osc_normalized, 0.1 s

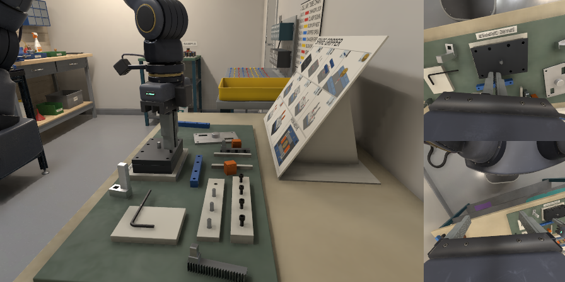R 274 -121 320, 0 0 -100, 0 100 0, 110. L 457 245 72, 0 0 -100, 3 100 0, 5. Base. Camera 693 -208 266, -29 89 -36, 95 31 -1

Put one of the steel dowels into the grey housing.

[0.000, 0.000, 0.000, 0.000, 0.000, 0.000, -1.00, 0.000, 0.000, -0.013, 0.000, 0.000, 0.000, 1.00, 0.000, 0.000, 0.000]
